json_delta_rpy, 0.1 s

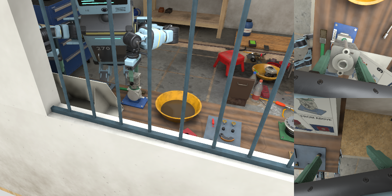R 495 -284 167, -1 -1 -100, 0 -100 1, 110. L 586 191 173, 0 0 -100, 94 -35 0, 56. Base. Camera 1686 266 846, -80 0 -60, 0 100 -1

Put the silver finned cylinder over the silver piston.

{"left": {"position": {"x": -0.1, "y": 0.3, "z": -8.0}, "grip": 0.41}}
